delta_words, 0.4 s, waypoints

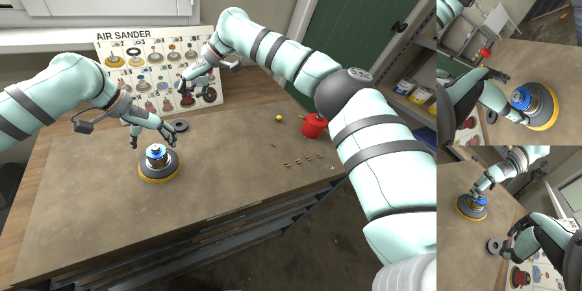R -49 312 466, -1 100 0, -98 -1 -18, 4, tips 14 27 90, 15 51 92, 5 36 62. L -139 362 320, 0 100 0, -98 0 -18, 81, tips 13 9 103, 20 -88 105, 5 -88 105. Base. Head -21 36. Camera 478, 6 74 67, 100 -8 0

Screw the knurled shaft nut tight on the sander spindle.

R right 0 close 1t500500500i500500500m500500500 L down 7 away 1 close 37t500476501i500519500m500520500 B500500500
